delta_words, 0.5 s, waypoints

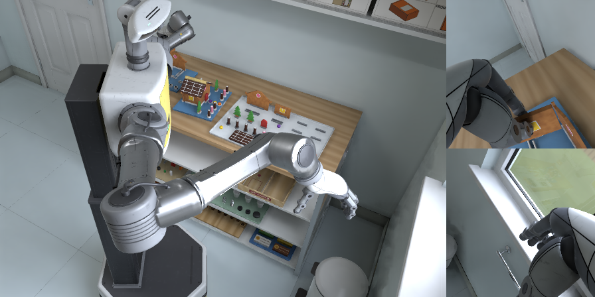R 274 769 606, 0 100 0, 100 0 3, 104, tips 9 -10 133, 25 112 135, 7 113 135, -11 113 131. L -257 1074 1938, 6 98 18, 86 4 -50, 0, tips 17 -39 134, 19 -57 136, 7 -48 68, -11 -47 60. Base. Camera 1265, 3 69 72, 100 -4 0

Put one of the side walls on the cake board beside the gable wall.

R right 0t500500500 L left 47 down 35 away 33 ccw 8 tipleft 1 open 1t501489497i501510496m500500500r500500500 B500500499
